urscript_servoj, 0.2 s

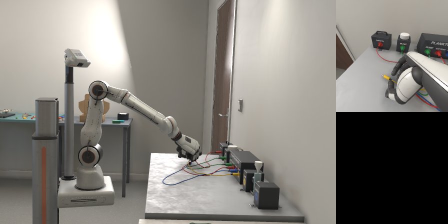R joints 13 1 121 43 33 -33, 626 13 24, 11 50 -86, 96 -29 -5, 9, tips 24 45 154, 25 89 157, 9 62 105, -14 57 94, -30 56 85. Torso joints 299. Base. Camera 13 -1872 507, 24 96 -11, 97 -24 3
servoj([0.2303, 0.0093, 2.1071, 0.7462, 0.5749, -0.5748])
rq_move(237)
set_thumb([0.024, 0.045, 0.154])
set_index([0.025, 0.089, 0.157])
set_middle([0.009, 0.062, 0.105])
set_ring([-0.014, 0.057, 0.094])
set_little([-0.030, 0.056, 0.085])
set_torso([0.299])
set_base([0.000, 0.000, 0.0000])

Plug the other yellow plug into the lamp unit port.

servoj([0.2204, 0.0189, 2.1024, 0.7517, 0.5637, -0.5685])
rq_move(238)
set_thumb([0.025, 0.045, 0.155])
set_middle([0.009, 0.062, 0.106])
set_base([0.000, 0.000, -0.0003])
